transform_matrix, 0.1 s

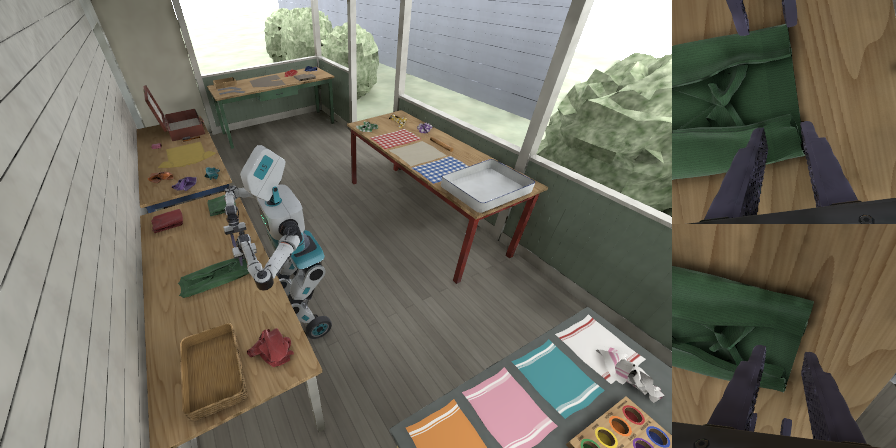R 330 -71 87, 10 44 -89, -99 -4 -13, 37. L 328 54 86, 11 -35 -93, -99 0 -11, 34. Base. Camera 387 1572 1506, -32 -70 -64, -89 45 -5
right matrix: 0.098 -0.990 0.101 0.330 -0.898 -0.044 0.438 -0.071 -0.429 -0.134 -0.893 0.087; gripper: 0.037
left matrix: -0.038 -0.994 0.107 0.328 -0.938 -0.002 -0.348 0.054 0.346 -0.114 -0.931 0.086; gripper: 0.034
base: 0.000 0.000 0.000

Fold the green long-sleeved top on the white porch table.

right matrix: 0.047 -0.993 0.108 0.326 -0.901 0.004 0.434 -0.069 -0.432 -0.118 -0.894 0.065
left matrix: -0.041 -0.993 0.112 0.327 -0.939 -0.001 -0.343 0.053 0.341 -0.120 -0.932 0.065
